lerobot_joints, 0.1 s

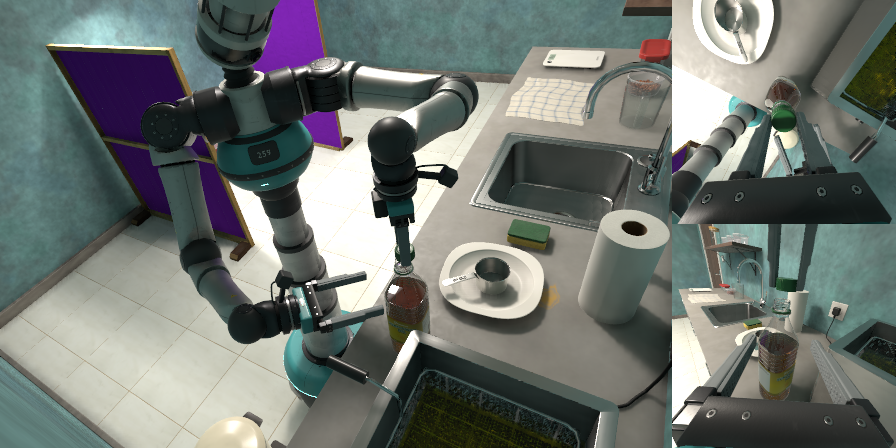R joints 30 7 -25 78 -85 73 -75, 424 119 229, -6 99 -15, 100 6 0, 80. L joints 87 49 -75 101 -89 104 130, 416 197 304, -1 1 -100, 98 -19 -1, 35. Torso joints 411. Camera 945 40 861, -76 7 -65, 24 96 -17
{"right_j1.pos": 29.6, "right_j2.pos": 7.0, "right_j3.pos": -24.9, "right_j4.pos": 77.6, "right_j5.pos": -84.9, "right_j6.pos": 72.8, "right_j7.pos": -74.8, "right_grip.pos": 100, "left_j1.pos": 87.3, "left_j2.pos": 49.2, "left_j3.pos": -74.8, "left_j4.pos": 100.5, "left_j5.pos": -89.3, "left_j6.pos": 103.8, "left_j7.pos": 130.3, "left_grip.pos": 44, "t1.pos": 411.1}

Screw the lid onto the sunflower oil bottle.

{"right_j1.pos": 29.6, "right_j2.pos": 6.8, "right_j3.pos": -25.1, "right_j4.pos": 77.5, "right_j5.pos": -85.3, "right_j6.pos": 72.4, "right_j7.pos": -74.7, "right_grip.pos": 100, "left_j1.pos": 87.0, "left_j2.pos": 49.2, "left_j3.pos": -74.6, "left_j4.pos": 100.7, "left_j5.pos": -89.2, "left_j6.pos": 103.4, "left_j7.pos": 131.5, "left_grip.pos": 0, "t1.pos": 411.1}
